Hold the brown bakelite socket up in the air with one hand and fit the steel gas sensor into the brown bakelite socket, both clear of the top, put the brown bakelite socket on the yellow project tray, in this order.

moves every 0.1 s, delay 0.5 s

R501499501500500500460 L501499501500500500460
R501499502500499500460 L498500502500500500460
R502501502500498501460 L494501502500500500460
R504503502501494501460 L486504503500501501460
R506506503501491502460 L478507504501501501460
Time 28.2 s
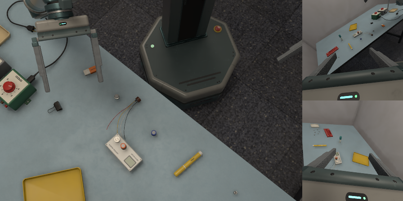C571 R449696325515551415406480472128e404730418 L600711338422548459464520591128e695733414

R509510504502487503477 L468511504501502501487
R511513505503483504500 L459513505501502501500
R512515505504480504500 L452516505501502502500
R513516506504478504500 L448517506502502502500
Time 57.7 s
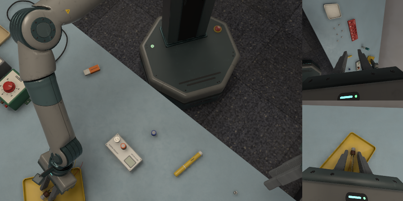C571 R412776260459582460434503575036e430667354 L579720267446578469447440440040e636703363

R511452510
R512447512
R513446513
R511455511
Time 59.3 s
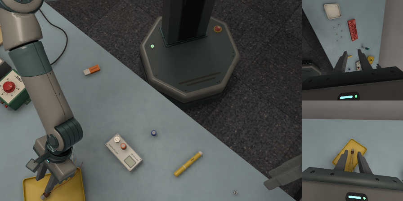C571 R418746265459582460434503575036e423651366 L579720267446578469447440440040e636703363

hold
hold
hold
hold
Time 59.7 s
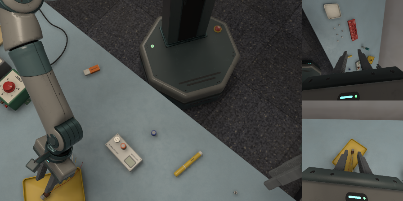C571 R418746265459582460434503575036e423651366 L579720267446578469447440440040e636703363

done
